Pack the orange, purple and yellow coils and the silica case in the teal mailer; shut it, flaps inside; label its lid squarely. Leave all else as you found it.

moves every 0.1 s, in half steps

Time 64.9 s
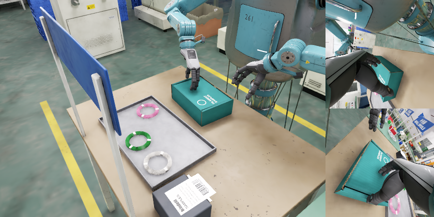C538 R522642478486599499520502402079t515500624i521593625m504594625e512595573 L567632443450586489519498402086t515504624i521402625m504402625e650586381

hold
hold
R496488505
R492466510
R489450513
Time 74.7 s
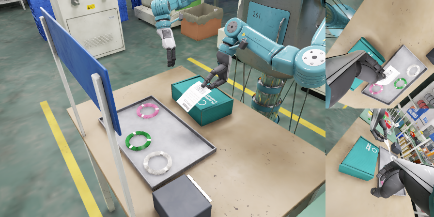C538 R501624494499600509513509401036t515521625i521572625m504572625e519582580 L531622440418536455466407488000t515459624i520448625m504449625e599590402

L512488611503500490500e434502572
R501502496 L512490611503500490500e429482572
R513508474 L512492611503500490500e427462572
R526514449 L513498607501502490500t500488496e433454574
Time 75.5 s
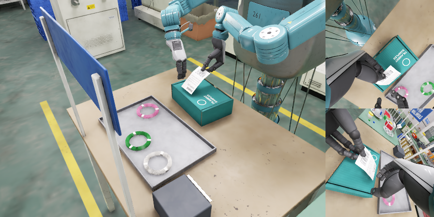C538 R511629476499600509515509402036t515521625i521572625m504572625e518588565 L536626473424549457452413485000t515460624i520449625m504449625e578582427

R514508471 L509546506508502484500
R504502491 L511544505509500480500
L509536504511500480500
L506528502511500482500
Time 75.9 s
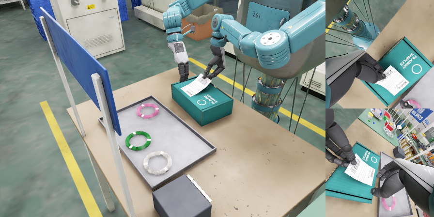C538 R512630472499600508515508402036t515521625i521572625m504572625e518589562 L538637475432563461440423479000t515460624i520449625m504449625e580586427

L502516501
hold
hold
hold
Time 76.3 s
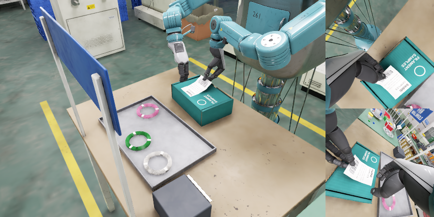C538 R512630472499600508515508402036t515521625i521572625m504572625e518589562 L538638475434565462438424478000t515460624i520449625m504449625e580587427

R513518499
R525534500500498500500
R527540501
R518538501
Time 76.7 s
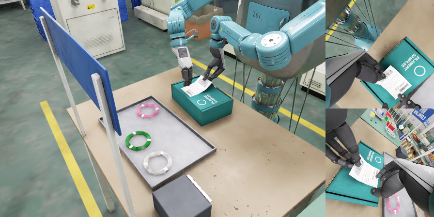C538 R516636472499600508516508402036t515521625i521572625m504572625e519592562 L538638475434565462438424478000t515460624i520449625m504449625e580587427

R511536499 L500500500501500498500
R504532499
R502530501
R499526502
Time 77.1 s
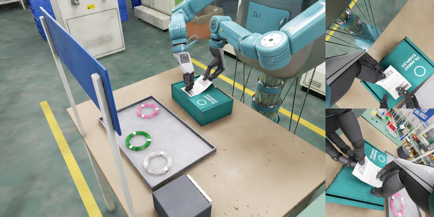C538 R518642472499600507516507402034t515521625i521570624m504570624e521594562 L538638475434566463438425478000t515460624i520448625m504449625e580587427

R499526504m500502501
Ri500504502
Ri500505502m500504502
Ri501506502m500505502
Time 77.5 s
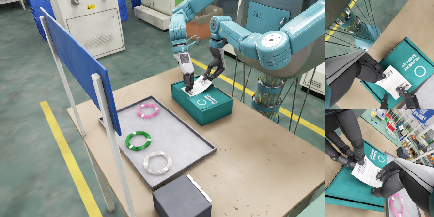C538 R518642471499600506516506402033t515521625i521568624m504569624e521595563 L538638475434565463438425478000t515460624i520448625m504449625e580587427

Ri501508502m500506502 Lt500490497i500506498m500503499
R498526508 L498500499t500497499i500502499m500501499
Ri500509502m499507503 L496500499t500501500i500499500m500499500
Ri500510502 L495500497t500502500i500499500
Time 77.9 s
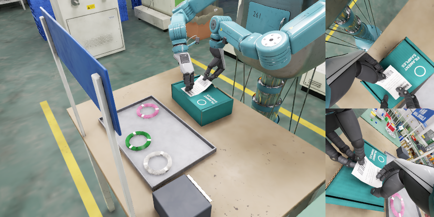C538 R518642471499600505516505401033t515521625i521568625m504570624e522595563 L538638475434566463438425478000t515461624i520447625m504448626e580587427

Ri500511502m499507503 Lt500502500i500498500m500498500
Rm500508503 Lt500503500i500497500m500498500
R500528506i501512502 L497500497t500505500i500493500m500493500
Ri501512502m500508503 Lt500506500i500490500m500491500
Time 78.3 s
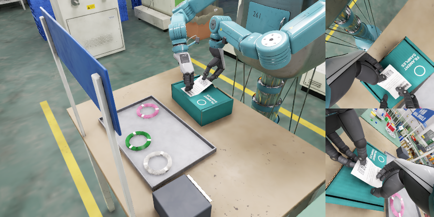C538 R518642472499600505516505401034t515521625i521569625m504571624e522595563 L538638475434565463438425478006t515464624i520443625m504444625e580587427

R500528506508500500500i501513502 L500500500i500490500
Rm499509503 L504500501i501492499
Ri500514502 L509498504
Ri500514502 L513498505
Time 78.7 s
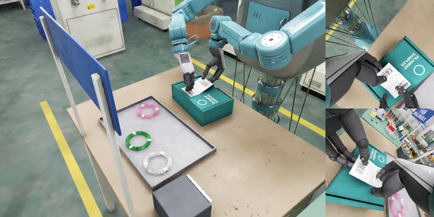C538 R518642471499600505517505402036t515521625i521571625m504572625e521595563 L538638475434565462438424478016t515468624i521435625m504438626e580587427

Ri500514502 L516498508i501499500
Rm499508503 L518500511m501501500
Ri500514501 L522498512i500500501
Rm500506503 L530494512500500500500i500502501
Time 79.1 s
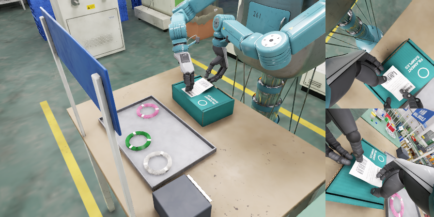C538 R518642472499600505517505402038t515521625i521574626m504575626e521595563 L542637477434565462438425478017t515468624i522435625m504438626e581588427

L536492512i499503501e498494499
Rm500505503 L542490505e494482492
Ri500510501m500504503 L543488495e498484485
L527492493
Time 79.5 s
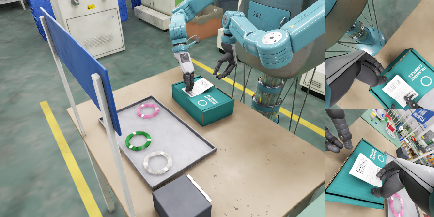C538 R518642471498600505517505402039t515521625i521574626m504575626e522595563 L551635478434565463438424478015t515468624i521437626m505438626e580586425

Ri500509501
Rm500503502
Ri499508500
hold
hold
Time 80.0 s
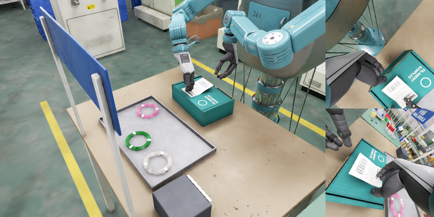C538 R518642471498600505517505402038t515521625i521574625m504574625e522595563 L552635477434565462438425478015t515468624i521438626m505438626e580586425

Ri500507501m500503503 L496502499
L494502500
Ri500506501m500502503
Rm500502502
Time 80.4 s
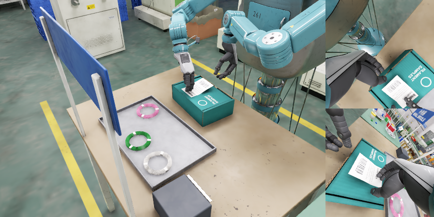C538 R518642471498600505517505402038t515521625i521574626m504573626e522595563 L551635478434565462438425478015t515468624i521438626m505438626e580586425

Ri500505501
hold
R497514510
R499488510i500505500
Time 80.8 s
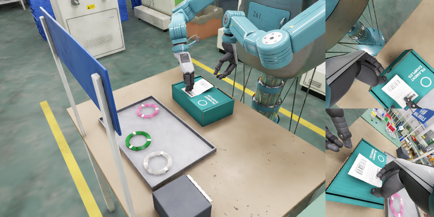C538 R518642471498600505517506402039t515521625i521575626m504574626e521595563 L551635478434565463438425478015t515468624i521438626m505438626e580586425

R519476515i500503500m500500501
R552478522i500497500m500499500 L500500500
R560502524i500494500m500497499
R534528513i500495499m500498498
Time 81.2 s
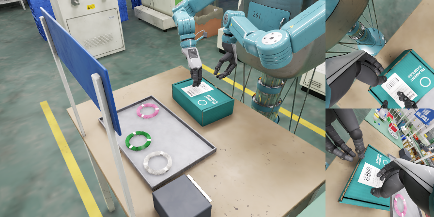C538 R527640476498600508516508402038t515521625i521574626m504573627e522595566 L551635478434565463438425478015t515468624i521438626m505438626e580586425

R510532503i500497499
R502518501
hold
R499508502
hold
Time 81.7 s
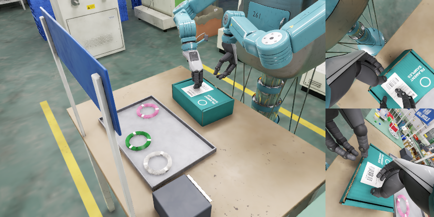C538 R527642476499600508516508402036t515521625i521572625m504572625e523596567 L551635478434565463438425478015t515468624i521438626m505438626e580586425

R499498502m500501501
R501482502
R518476509e494486509
R545486524
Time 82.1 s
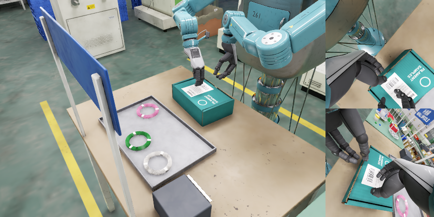C538 R530639477499600508516509402037t515521625i521572625m504573626e522595567 L551635477434565463438425478015t515468624i521438626m505438626e580586425

R551508528
R531532516
R509536504
R500522500
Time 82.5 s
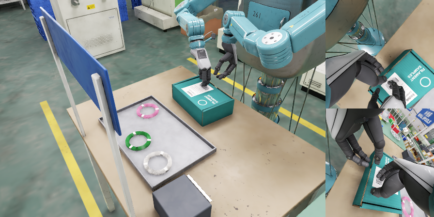C538 R536643480498600507516508402035t515521625i521571625m504570625e524597571 L551635478434565463438425478015t515468624i521438626m505438626e580585425

hold
hold
Ri500503501m500503501
R498500508m500504501 L502496494t500505500i500496500m500495500
R495476511 L506488485t500511500i500490500m500489500e494476482
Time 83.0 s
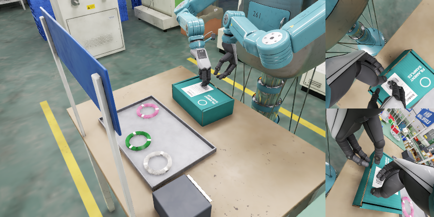C538 R536642480499600508516508402036t515521625i521572625m504572625e524597572 L551635477434565463438425478017t515469624i521437626m505438626e581585425

R485456527i500502501m501503501 L513478472t500516500i500485500m500484500e495464470
R470446552i500499500m501500500 L520468462t500518500i500483500m500483500e504464460
R460448574m500499500 L523464460i500487500m500487500e507456456
R455454585 L521466460t500508500e507454458
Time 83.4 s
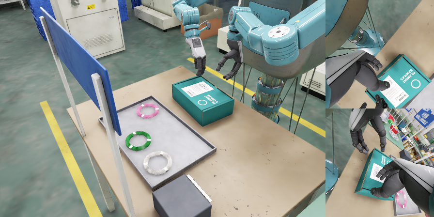C538 R531634488498600508516509402038t515521625i521573626m505574626e522589581 L555629471434565463438425478050t515486625i521421626m504420626e581577417

R458462580 L517472465
R467472564m500499500 L513480474
R479482540 L506486483
R491492518
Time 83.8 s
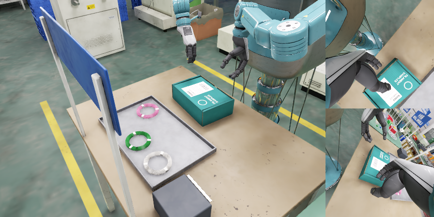C538 R523626504499600508516508402036t515521625i521572626m504572625e525581595 L558624464434565463438425478060t515491625i521416626m504416626e583572411

L501500498
hold
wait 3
L502500501
hold
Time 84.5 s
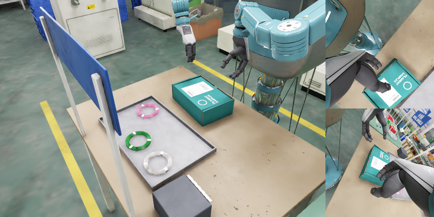C538 R523626505499600509516509402036t515521625i521572626m504572625e525580595 L558624464434565463438425478060t515491625i521416626m504416626e583572411

hold
hold
hold
hold
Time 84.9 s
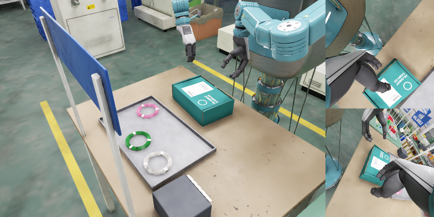C538 R523626505499600509516509402036t515521625i521572626m504572625e525580595 L558624464434565463438425478060t515491625i521416626m504416626e583572411

hold
hold
hold
hold
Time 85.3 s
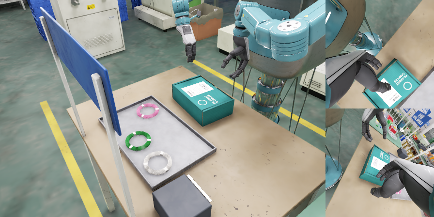C538 R523626505499600509516509402036t515521625i521572626m504572625e525580595 L558624464434565463438425478060t515491625i521416626m504416626e583572411

done
